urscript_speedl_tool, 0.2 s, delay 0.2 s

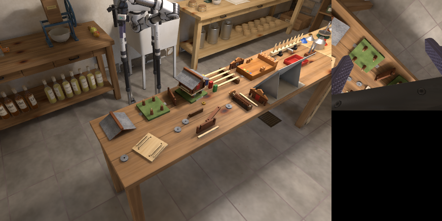R -275 623 1368, -10 98 -16, -2 16 99, 110. Base. Camera 1873, 0 69 72, 100 0 0

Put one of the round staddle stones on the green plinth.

speedl(in_tool([-0.057, -0.161, 0.111, 0.48, -0.08, -1.44]), a=5)
rq_move(0)
set_base([0.000, 0.000, 0.00])
